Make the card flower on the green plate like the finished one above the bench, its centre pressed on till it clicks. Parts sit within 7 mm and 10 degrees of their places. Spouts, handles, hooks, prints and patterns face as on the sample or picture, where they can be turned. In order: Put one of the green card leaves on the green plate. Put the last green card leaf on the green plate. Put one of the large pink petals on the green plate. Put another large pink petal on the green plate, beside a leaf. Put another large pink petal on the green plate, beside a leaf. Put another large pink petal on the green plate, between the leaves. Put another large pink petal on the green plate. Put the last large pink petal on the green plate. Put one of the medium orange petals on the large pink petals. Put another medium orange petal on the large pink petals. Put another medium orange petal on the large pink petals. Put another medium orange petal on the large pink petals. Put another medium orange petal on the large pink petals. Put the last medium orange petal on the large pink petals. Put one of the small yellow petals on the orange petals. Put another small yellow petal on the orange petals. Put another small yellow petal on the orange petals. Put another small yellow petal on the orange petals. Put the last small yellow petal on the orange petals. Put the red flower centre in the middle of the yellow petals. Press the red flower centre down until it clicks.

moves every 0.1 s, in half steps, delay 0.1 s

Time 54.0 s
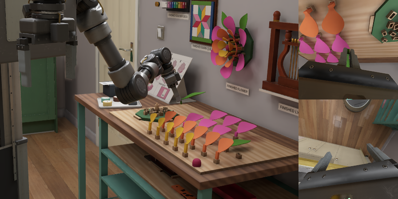C513 R447546474500600500558500581110e389463461 L533616732540592503495499600010e484586664

L481522607500508511500
L483526606500506511500
L488532602500506511500
L491536593500506513500
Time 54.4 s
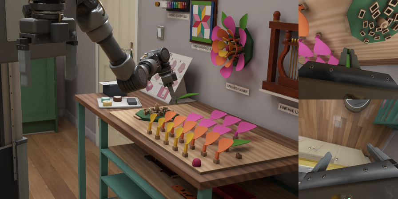C513 R447546474500600500558500581110e389463461 L530621754533594500501500600010e481580687

L492538573500506513500
L495538551500504513500
L497532527501504508500
L497522510
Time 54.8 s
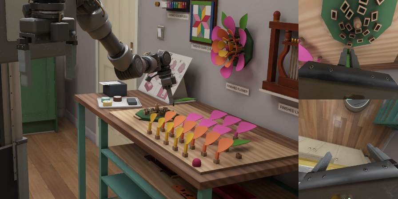C513 R447546475500600500558500581110e389463461 L529629768525597498505501600010e478571702

L498512501501502502500
hold
hold
hold
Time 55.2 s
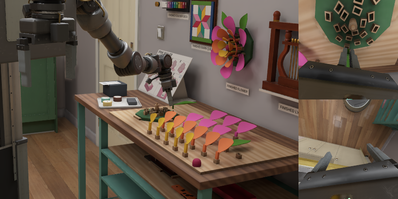C513 R447546474500600500558500581110e389463461 L528631769524597498507500600010e478571703

hold
L501500496501500497500
L500500494
L500500494501500496500
L501500496
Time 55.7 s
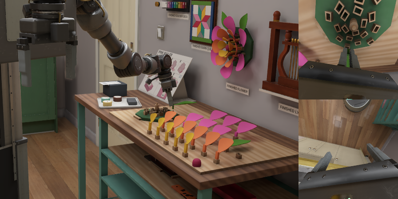C513 R447546474500600500558500581110e389463461 L528632768525597499507500600010e478572701

L499504496
L499510498
L500518500
L500524500
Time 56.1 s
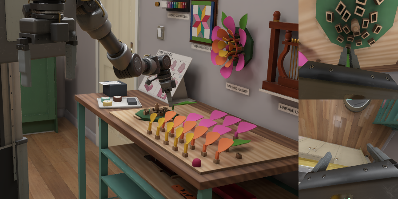C513 R447546474500600500558500581110e389463461 L528633767526597498507500600010e477573701

L500522500
L500520500
hold
L498508501
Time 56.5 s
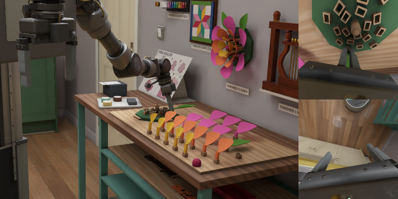C513 R447546474500600500558500581110e389463461 L529637767526596498507500600010e477572702

hold
hold
hold
L500502500500500500507
hold
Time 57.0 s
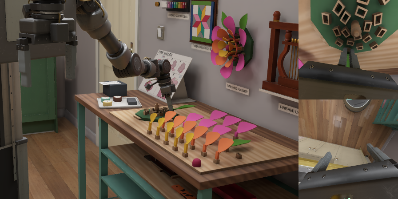C513 R447546474500600500558500581110e389463461 L528637767526596499507500600010e477572702

hold
hold
hold
hold
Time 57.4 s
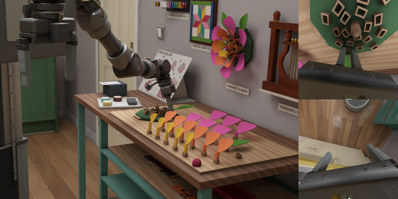C513 R447546474500600500558500581110e389463461 L528638767526596498507500600017e477573702

hold
hold
L494482502
L491466499500498500500
L493454488499496498500
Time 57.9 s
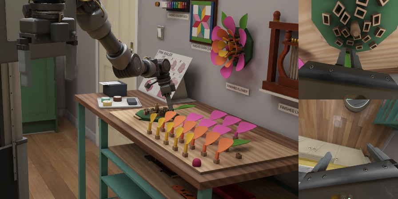C513 R447546475500600500558500581110e389463461 L528634768526596499506500600017e477573701

L498452471499494496505
L507454442499494496500
L517464417499494496500
L528474401498494494500
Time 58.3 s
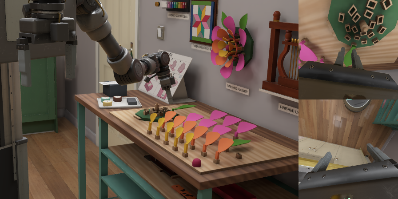C513 R447546475500600500558500581110e389463461 L529625757529596499502500600022e480580688

L534480394498496494500
L535486392501496496500
L536490393501494496500
L538494393499492496500
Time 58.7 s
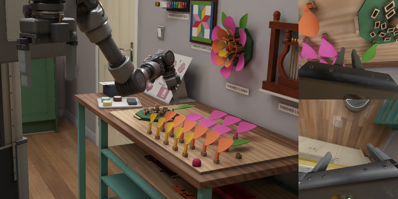C513 R447546474500600500558500581110e389463461 L536622736532595501498499600022e481587669

L540496394499492496500
L541498396501490497500
L542500398501488497500
L542504398501488497500
